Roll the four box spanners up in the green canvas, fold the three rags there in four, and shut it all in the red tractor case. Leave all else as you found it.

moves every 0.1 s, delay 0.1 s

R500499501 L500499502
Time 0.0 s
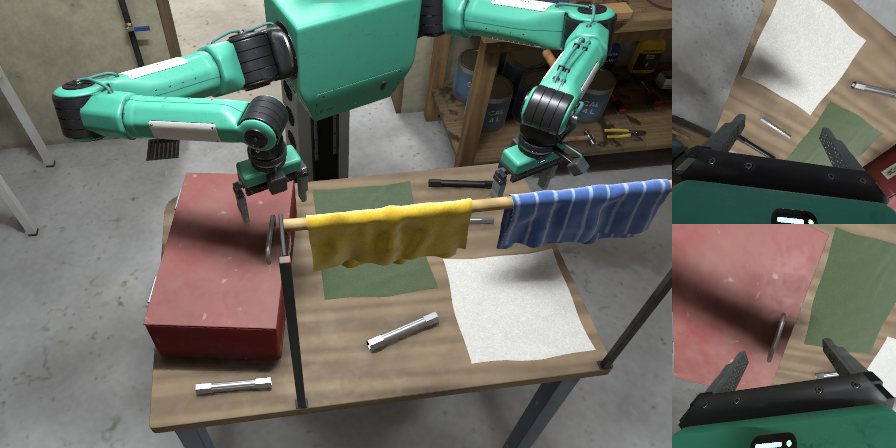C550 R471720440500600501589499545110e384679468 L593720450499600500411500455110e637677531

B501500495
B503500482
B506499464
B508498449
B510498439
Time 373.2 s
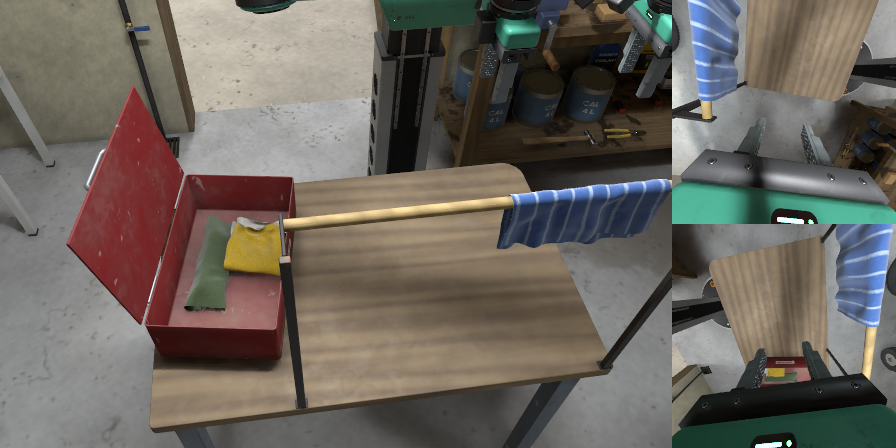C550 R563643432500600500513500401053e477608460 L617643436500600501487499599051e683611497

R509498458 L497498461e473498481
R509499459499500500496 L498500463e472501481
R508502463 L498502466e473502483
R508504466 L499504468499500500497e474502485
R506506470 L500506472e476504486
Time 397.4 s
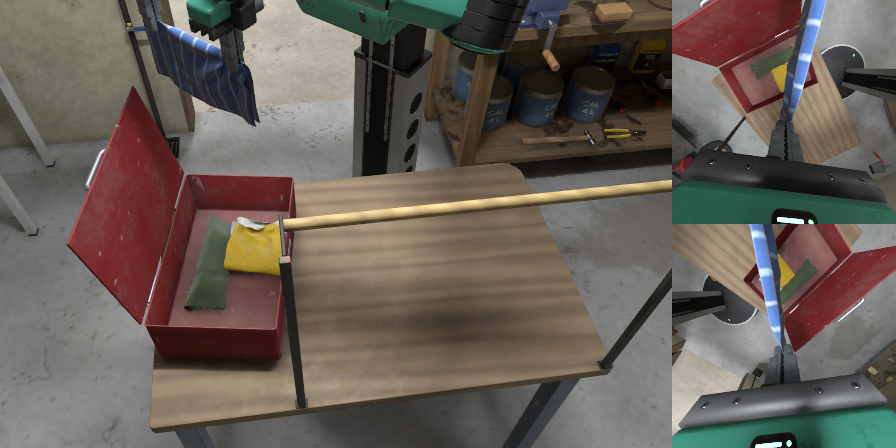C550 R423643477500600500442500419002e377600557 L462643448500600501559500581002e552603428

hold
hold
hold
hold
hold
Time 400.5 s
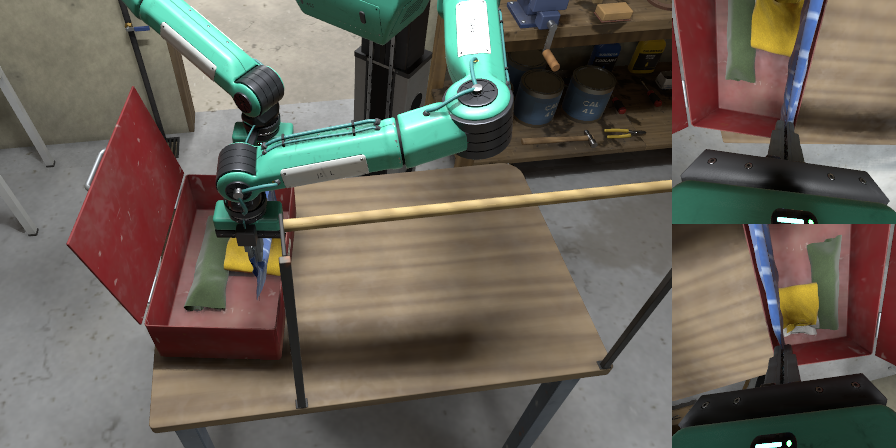C550 R468721460500600500400500502002e402629516 L466722411501600500600499498002e556644422

R508526501 L509532500
R506518502 L506522500
R503509502 L503510500
R500503503 L500503501500499500500
hold
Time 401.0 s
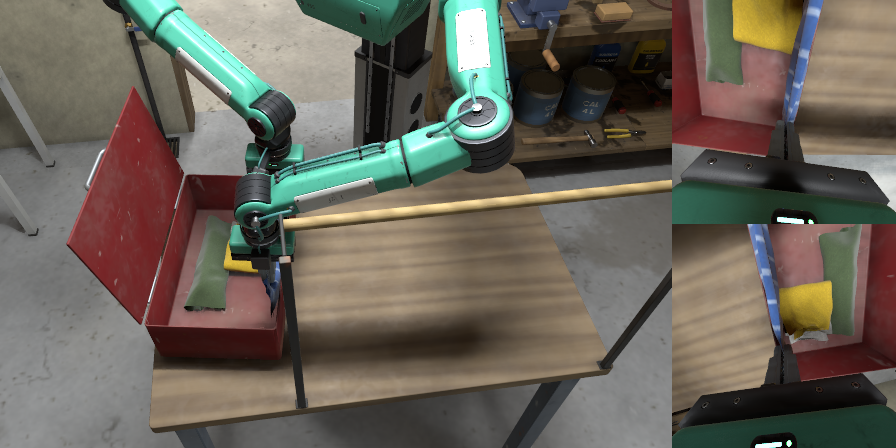C550 R471732459500600500400500503002e406638513 L470736411500600500600500497002e558652423

hold
L500497500
hold
hold
hold
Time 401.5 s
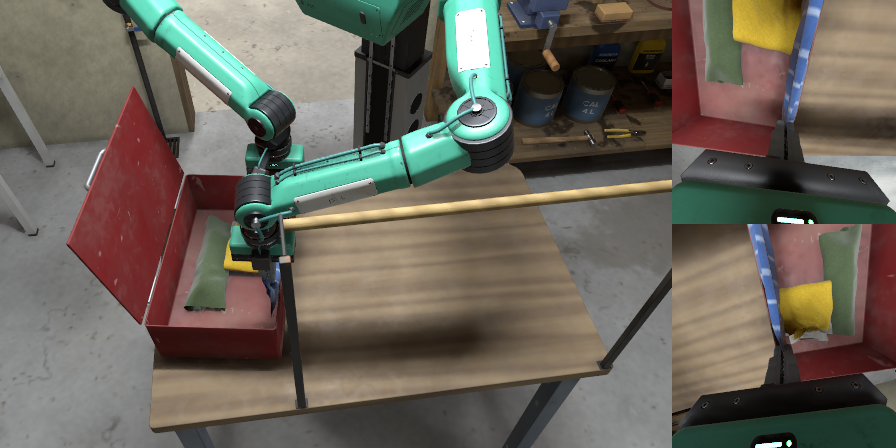C550 R471732459500600499400500503002e406638513 L470736411500600501600500497002e558652423

hold
hold
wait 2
R499501502 L499500500
R499503502 L499504500
R499508503 L499511501
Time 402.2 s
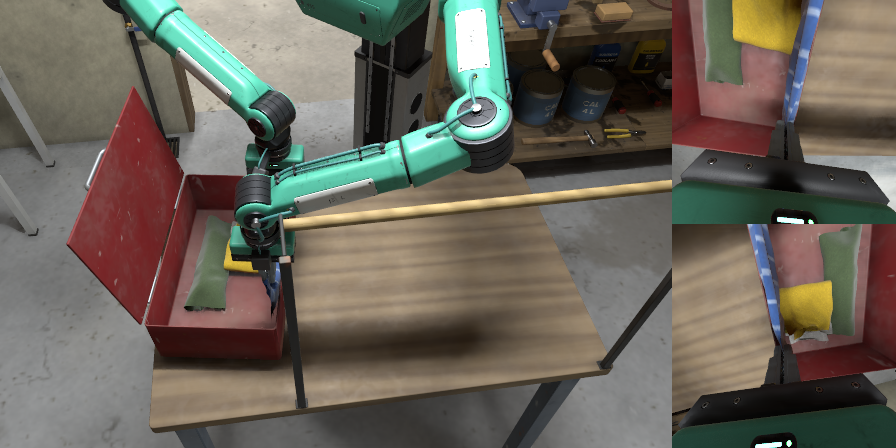C550 R471732459500600499400500503002e406638513 L470736411500600501600500497002e558653423

R498512503 L498518501
R496516503 L495523501
R492518502 L492524500e483512504
R486520502 L487523501
R482520503 L482521501
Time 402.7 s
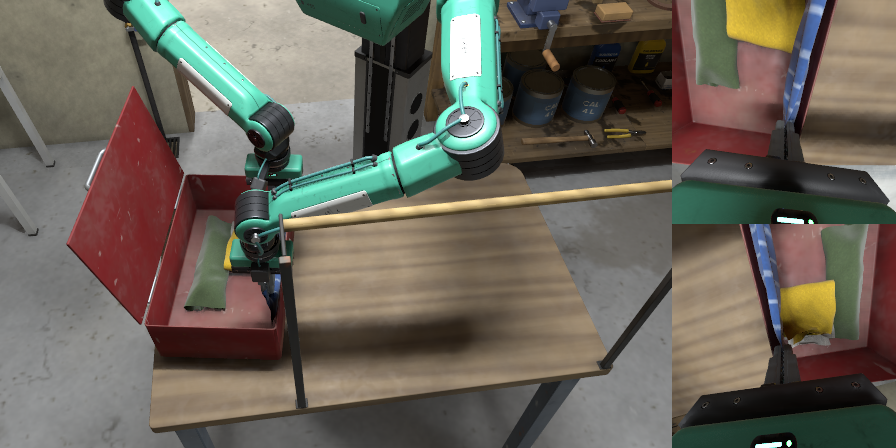C550 R470738459500600500400500503002e406643513 L469746411500600501600500497002e554658424

R479519503 L479520501
R477518503 L477518501
R476517503 L476517501
R475516503 L475516501
R474516503 L475515501
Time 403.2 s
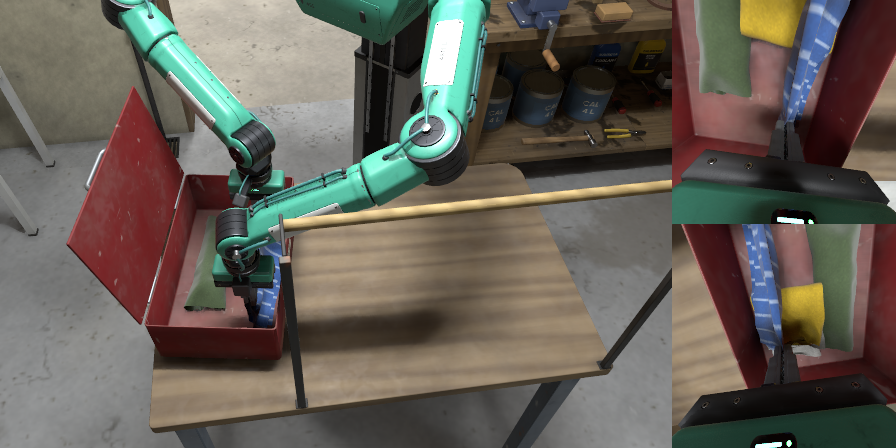C550 R459750459500600500400500503002e402649516 L458759412500600501600500497002e541665428

R474515503 L475515501
R475513503 L476513501
R478512503 L478511501
R483509503 L484508501
R488505502 L489504501
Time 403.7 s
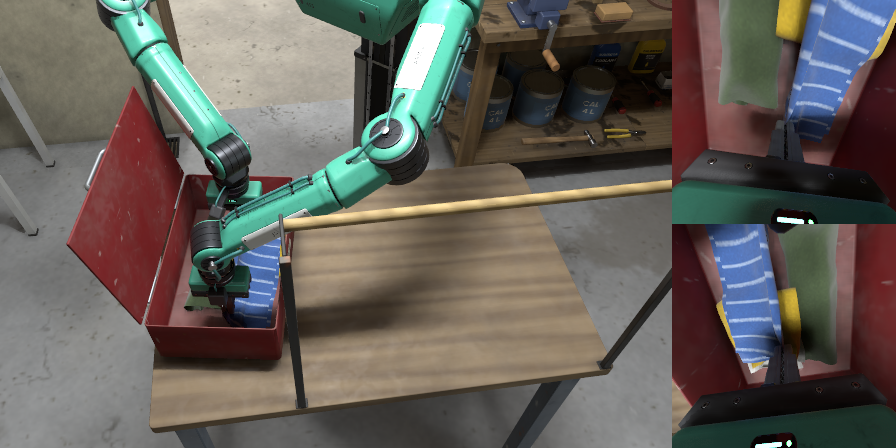C550 R447759460500600500400500503002e397653521 L445767412500600501600500497002e527672435

L495501500
R498499502
hold
L500498500
hold
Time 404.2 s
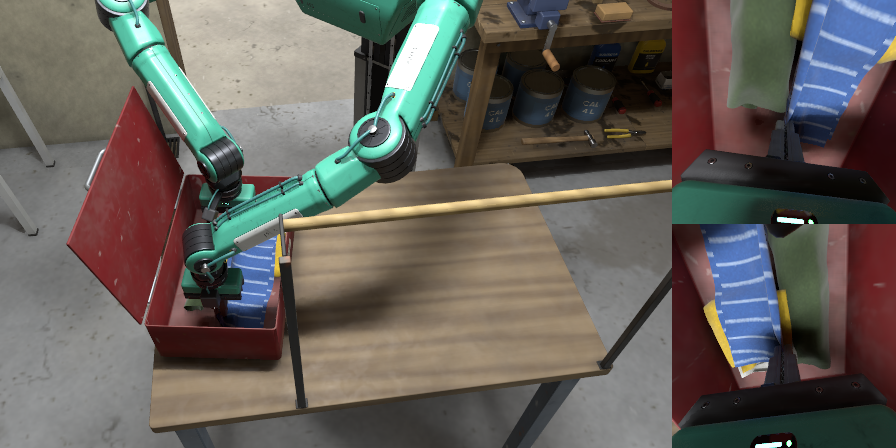C550 R444760460500600500400500503002e396654522 L442769412500600501600500497002e523674437

hold
hold
hold
hold
R498498502501500500510 L499497500499500500510
R497498502501500500511 L498497500499500500513
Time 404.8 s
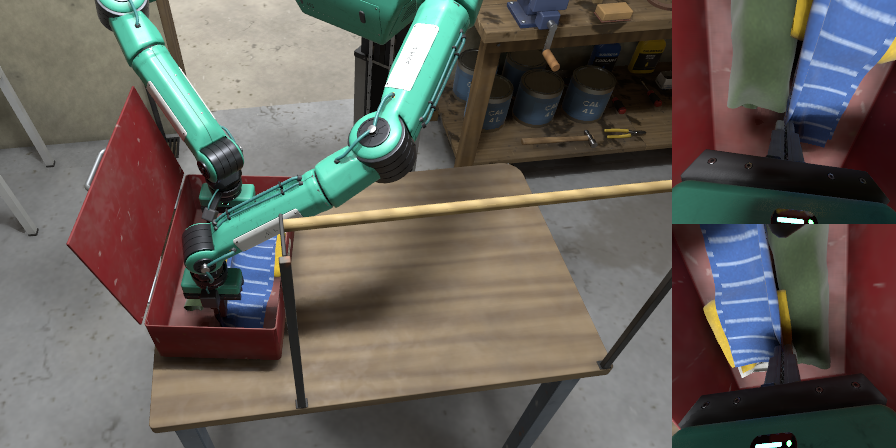C550 R444760460500600500400500503002e396654522 L442769412500600500600500497006e523674438

R496497501e499499501 L496497502
R496497501499500500505e499497500 L496497502500500500506
R496497501 L496496502
R497498501500500500506 L497497501500500500507
R497498501 L497497501
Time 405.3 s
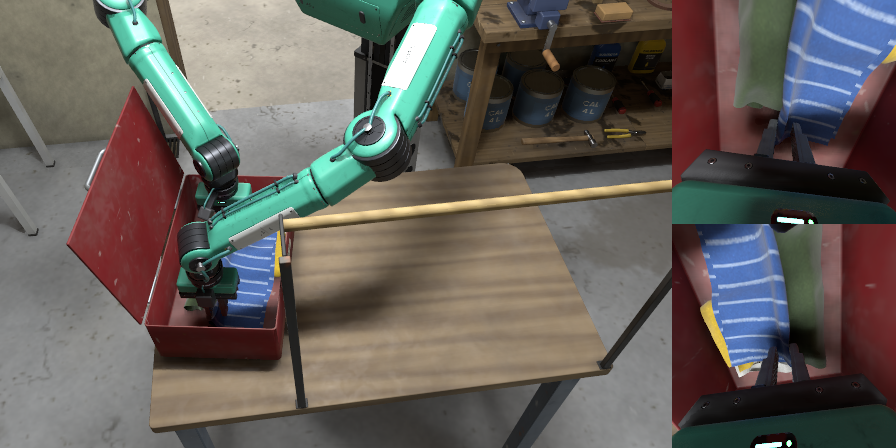C550 R442760460500600500400500503024e396653522 L440768412500600500600500497028e521673438

R497497501 L497497502
R499493502 L499492502e495495501
R502487502500499500503 L501487501500499500500e499492498
R506476503 L503481500500497500500e503490495
R508467505500500500500 L504478500500495500504
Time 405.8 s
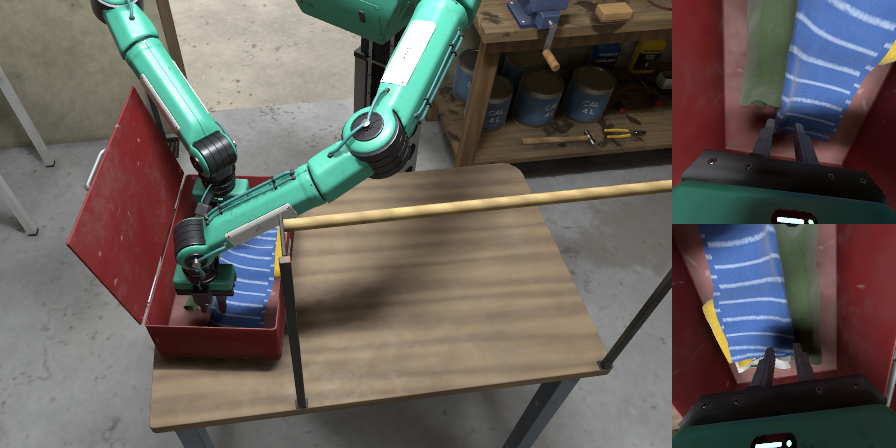C550 R441756460500600500400500502027e395651523 L439765412500600500600500498028e520671438

R511458508 L505479500500491500500
R513454513 L506483501500487500500
R514453516 L506489500500484500500
R515454519500500500503 L506493500500482500503
R515456523501498500500 L507494500500482500500
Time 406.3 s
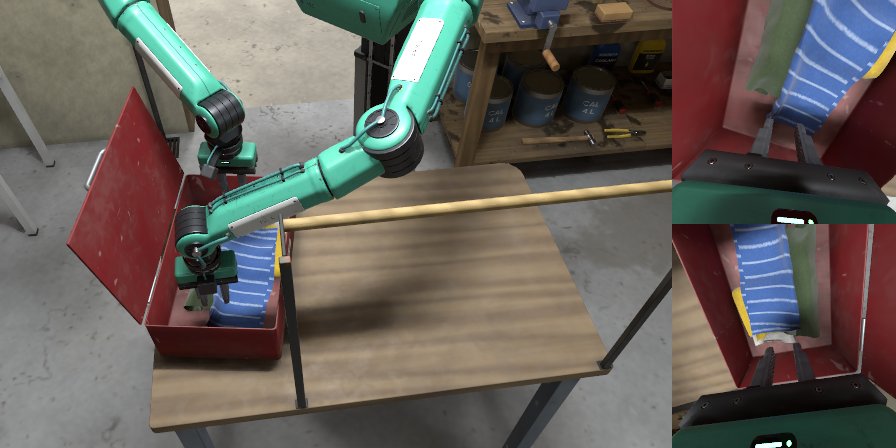C550 R448733466500600500400500503027e391637525 L442756411500600500598500520035e525666434

R515458526501496500500e494471509 L507494500500482500500
R516461529500494500500 L506494500500482501500
R515462532500492500500 L506494500500481501503e503495497
R515464535501491500500 L506495500500481500500e501495498
R515465536501490500500 L506496500500482500500e501500499
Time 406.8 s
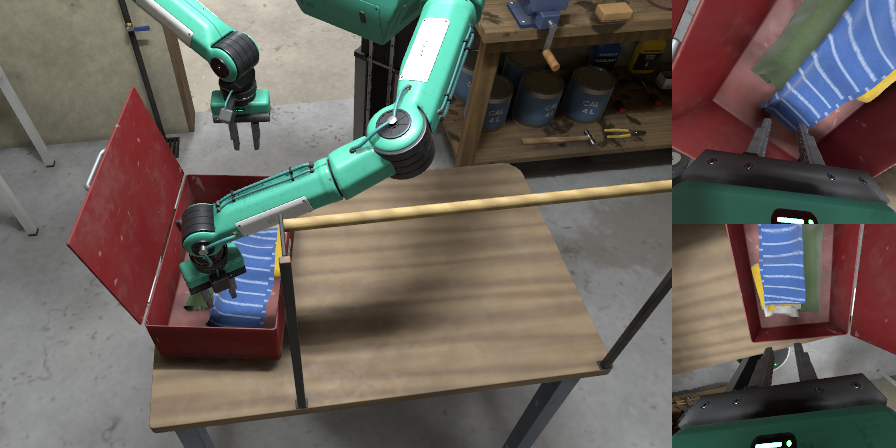C550 R456712480500600499400500493030e387622531 L445754411500600500586500552038e530665432

R515465536501490500500 L506498501500482500500
R515465536501490500500 L506499501500482500500
R515467535501491500500 L507500500501482500500
R514469532500491500500 L507500500501482500503
R511475525501493500500 L506500500501482500500
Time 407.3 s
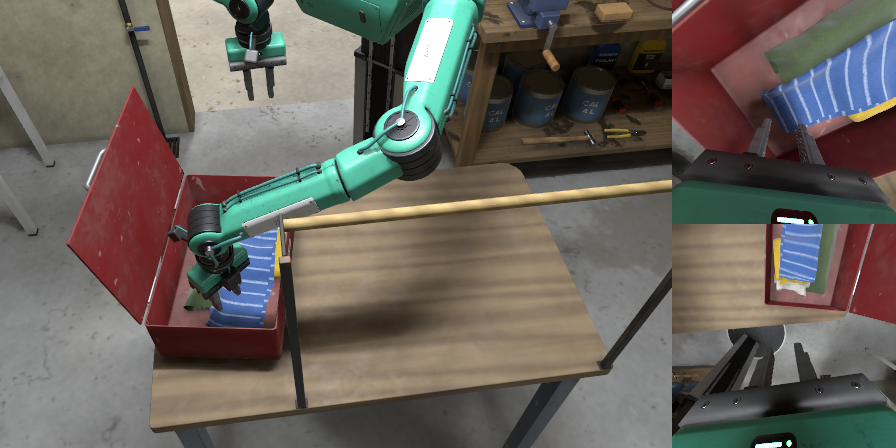C550 R463693498500600500403500475030e385609537 L448754410500600501563499577038e533665430

R508482518501495500500e500488506 L505501500500482500500
R505490510e501492503 L506501500500482500500
R502496505 L506501500501482500500
R501498502500499500500 L506501500501482500500
L506502500501482499500e500502501
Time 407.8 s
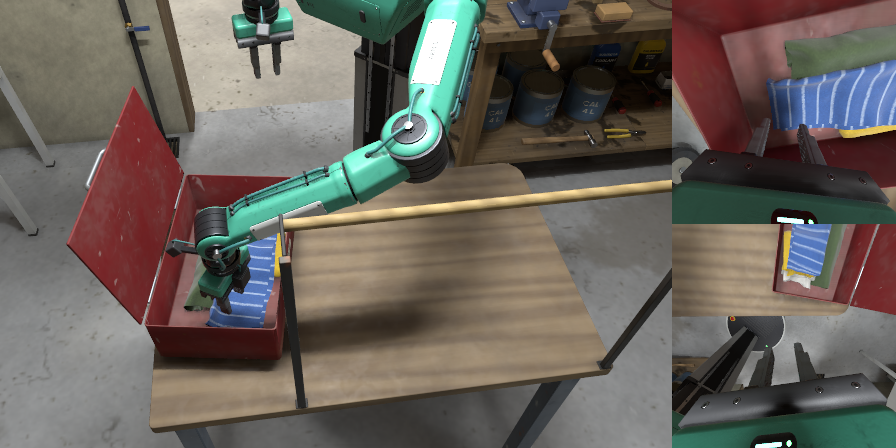C550 R466687505500600500405500469030e386603540 L451754410500600502537498593041e535666430

L506501500501483499500
L506500500500484500500
L505500501500487500500
L504499500500490500500
L502499501500494500500
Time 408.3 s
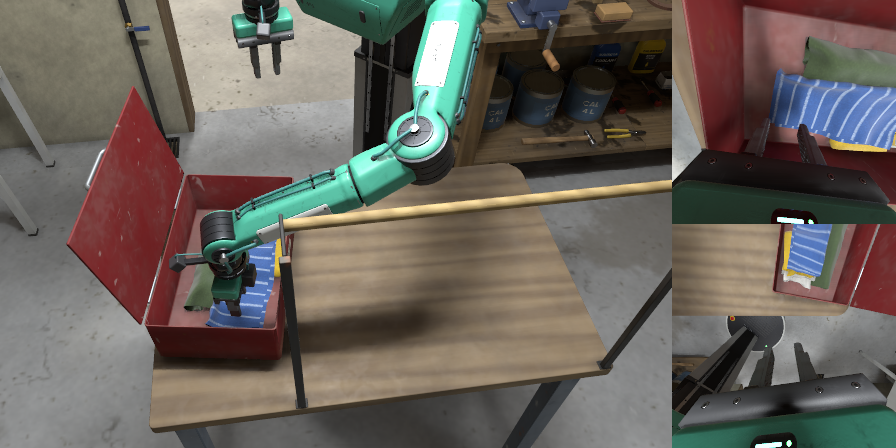C550 R466687505500600500405500468030e386603540 L453755409500600503506497600041e538667430

hold
hold
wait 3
L499498501
hold
hold
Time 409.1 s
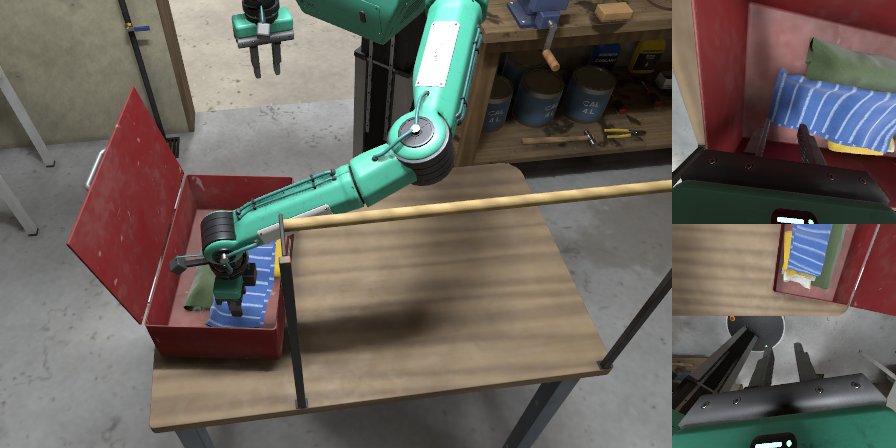C550 R466687504500600500405500468030e386603540 L453755409500600503503497600041e538667430

hold
L499504500
L497509500
L493517500
L490523499
L491526500e476514513
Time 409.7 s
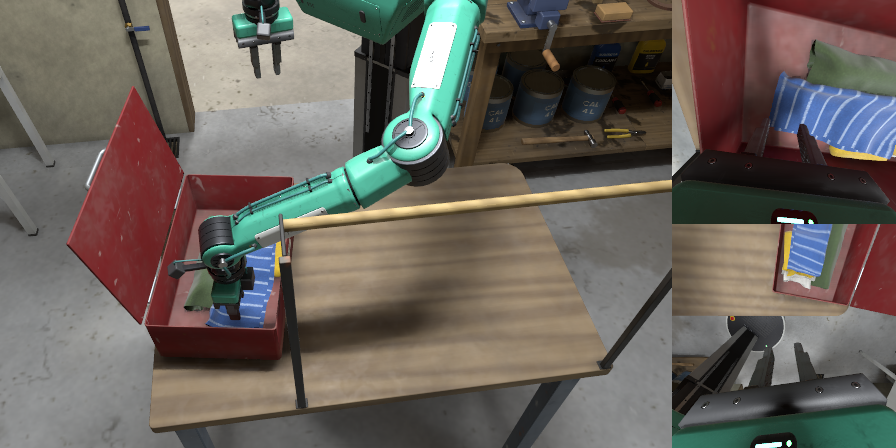C550 R466687504500600500405500468030e386603540 L452759409500600503503497600041e535669431

L494523500
L497518501
L500515501
L500511501500500500500
L501509501
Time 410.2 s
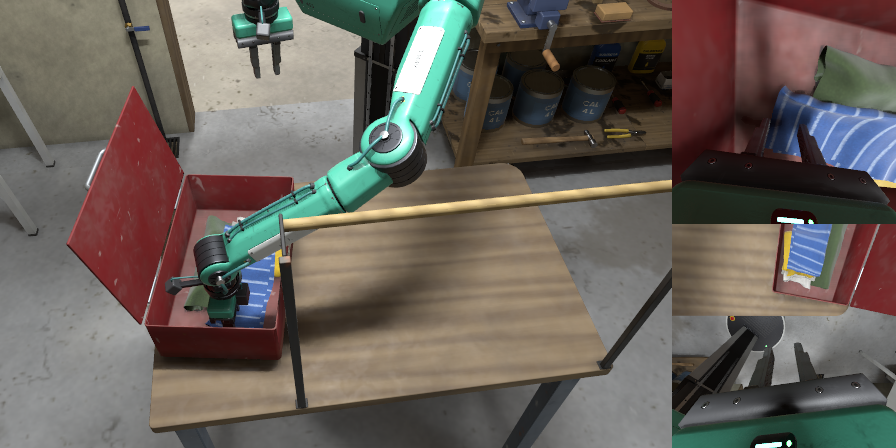C550 R466687505500600500405500468030e386603540 L449771408500600503503497600041e527675436

L501505501
hold
hold
R501500501
L500500501500500500494
L501500502
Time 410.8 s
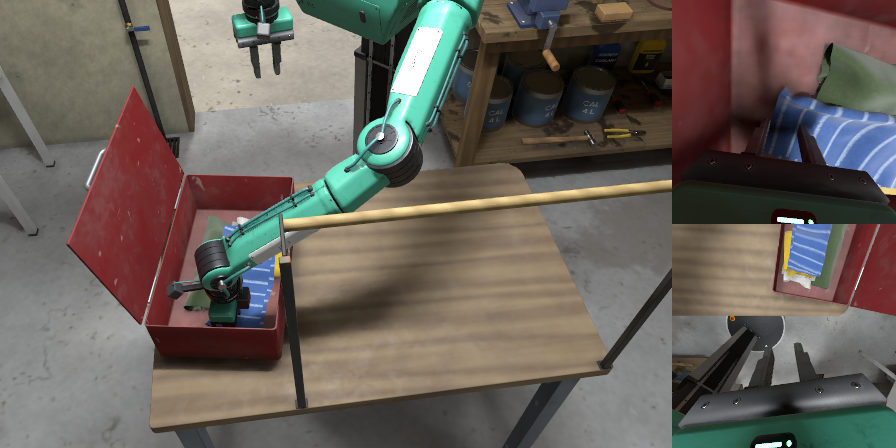C550 R466687505500600500405500469030e386603540 L449774408500600503503497600041e526677438

L501500504500500500496
L501500505
L501500505500500500495
L501500505
L501500505500500500495
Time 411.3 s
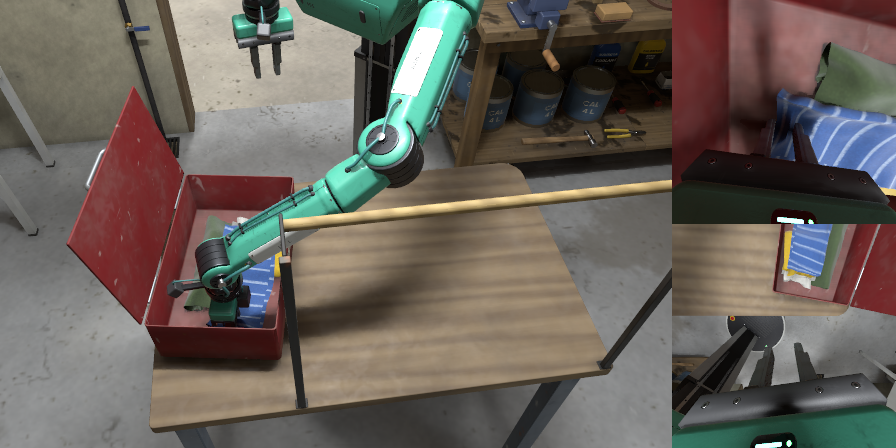C550 R466687505500600500405500468030e386603540 L449774409500600503503497600026e527677437

L501500505
L501500504501500500496
L501500504
L501501505500500500495
L501501505
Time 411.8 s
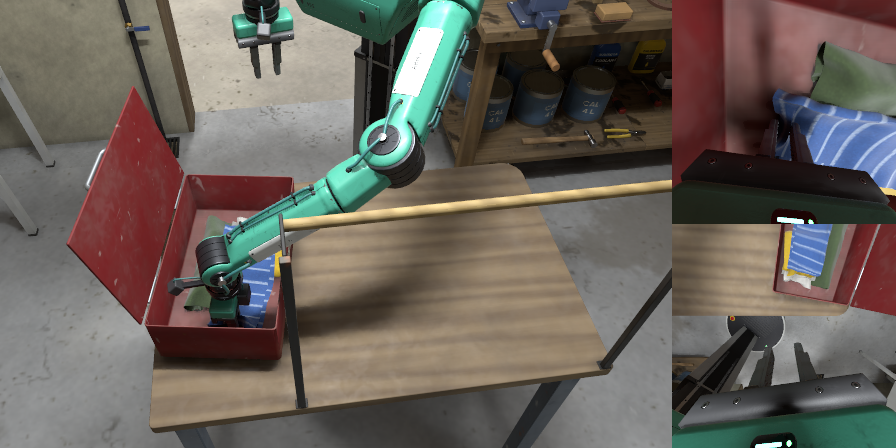C550 R466687505500600500405500468030e386603540 L449774410500600503503497600018e527677437

L501501505500500500496
L501501505
L501501505501500500497
L501501505
L501501505
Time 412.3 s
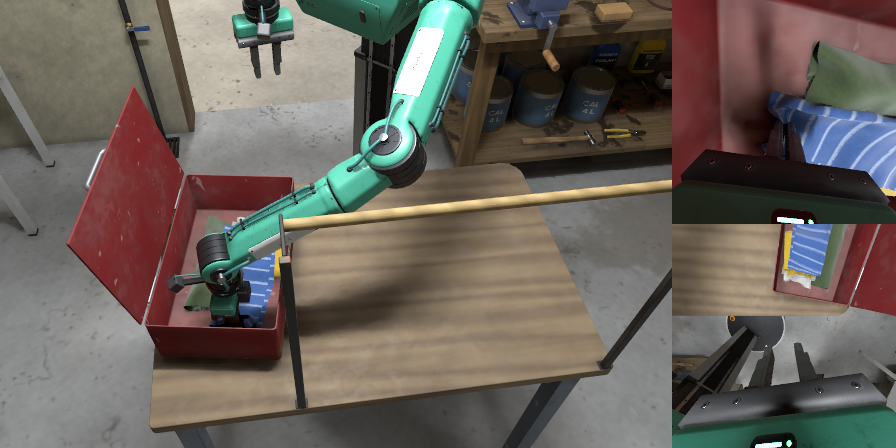C550 R466687505500600500405500468030e386603540 L449774412500600503503497600005e528677437

hold
hold
L502501502500500500497
hold
L501501502
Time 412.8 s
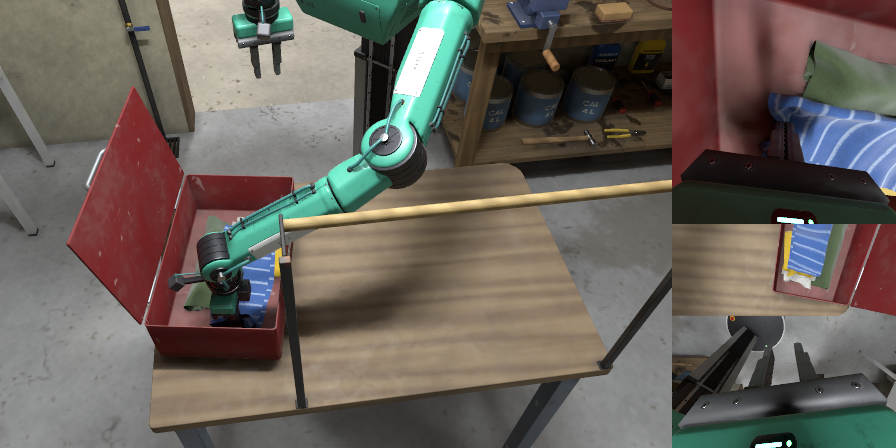C550 R466687505500600500405500469030e386603540 L449774413500600503503497600002e528677437

hold
hold
L501501502500500500504
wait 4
L501499503
L502496504
L502490506
L501485507
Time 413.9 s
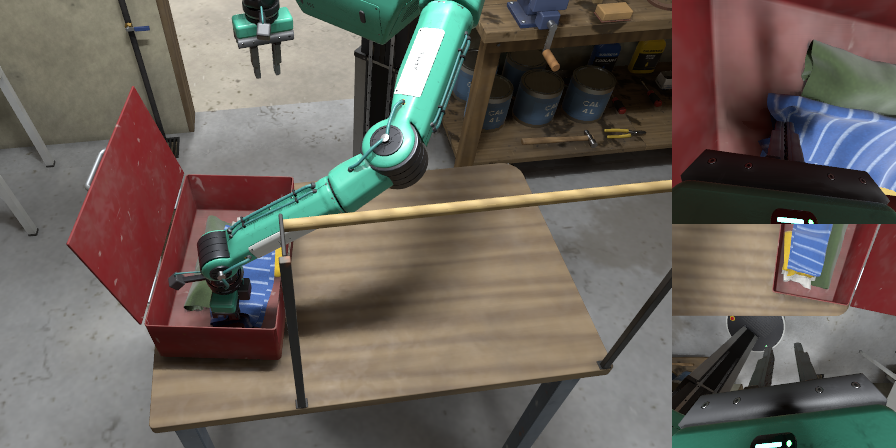C550 R466687505500600500405500469030e386603540 L449774414500600503503497600002e529677437

L501481509499500500500
L502479511e505487493
L501478513498500500500
L501478514
L502480516499500500500
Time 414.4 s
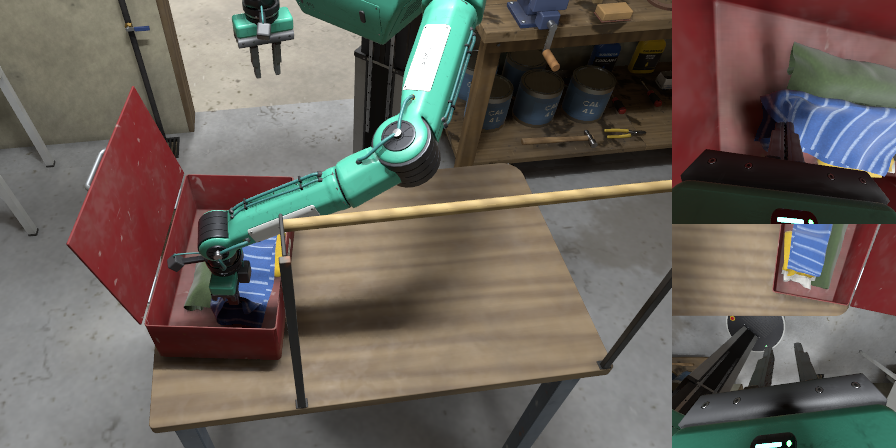C550 R466687505500600500405500468030e386603540 L449764418500600501503499600002e533671432

L502481518
L503484520
L503485521
L502487518
L501490514
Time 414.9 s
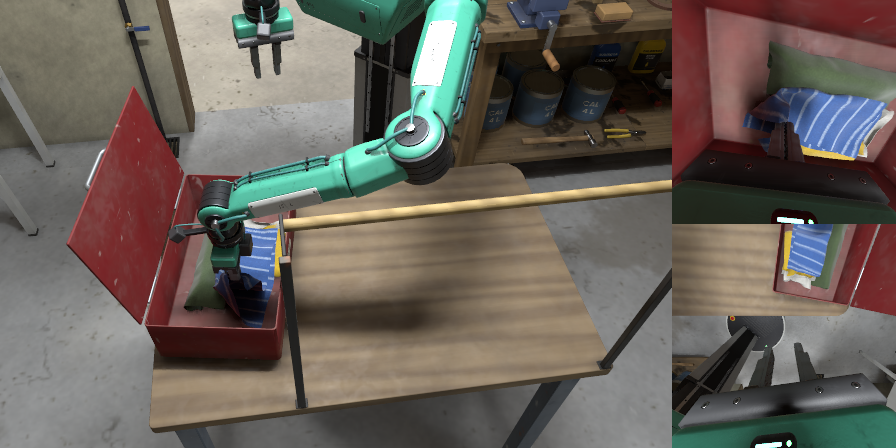C550 R466687505500600500405500468030e386603540 L450755427500600500503500600002e537666430

L501494508
L501497504
hold
hold
hold
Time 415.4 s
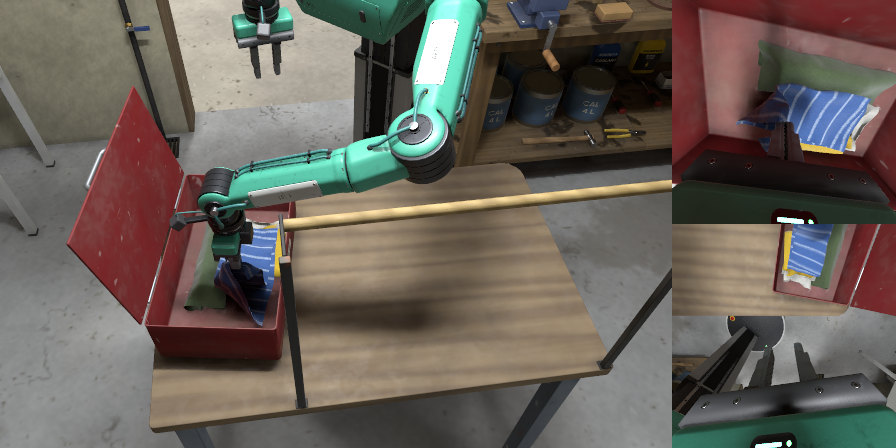C550 R466687505500600500405500468030e386603540 L450752431500600500503500600002e538665429

hold
L500501498
L500504494
L499508489
L499510484e492503503
L499512481
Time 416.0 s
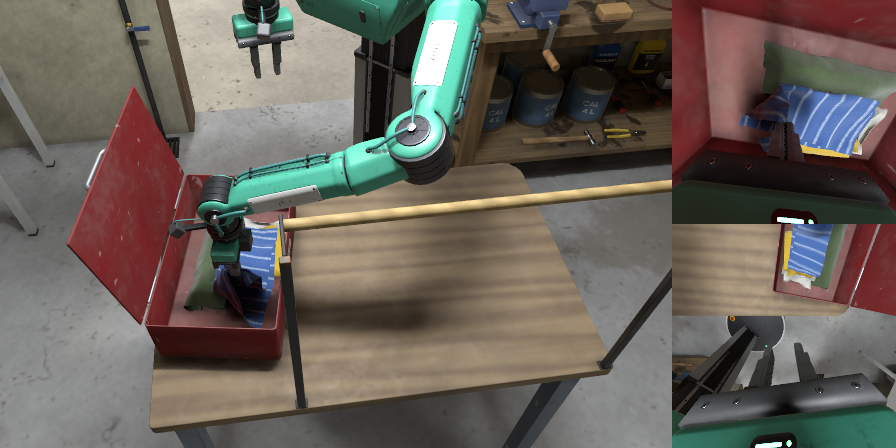C550 R466687505500600500405500468030e386603540 L450755428500600501503499600002e537666430

L499512481
L499515484
L499515486
L499516488
L500516490
